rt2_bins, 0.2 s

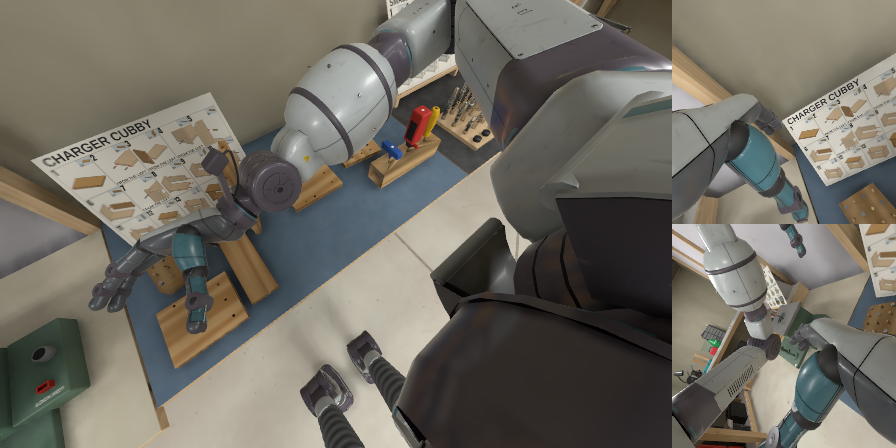R 353 140 1092, -67 73 -12, 73 63 -26, 119, tips 22 -31 142, 30 147 143, 6 146 144. L 710 260 1134, 0 0 -100, -100 0 0, 119, tips 22 14 152, 30 -130 154, 6 -130 154. Base. Head -39 62. Camera 169 -40 1415, 36 -29 -89, -63 -78 0

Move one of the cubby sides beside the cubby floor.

0 116 140 118 93 126 148 0 128 128 128 128 128 128 128 128 128 128 128 128 128 128 128 0 128 128 128 128 128 128 128 128 128 128 128 128 128 128
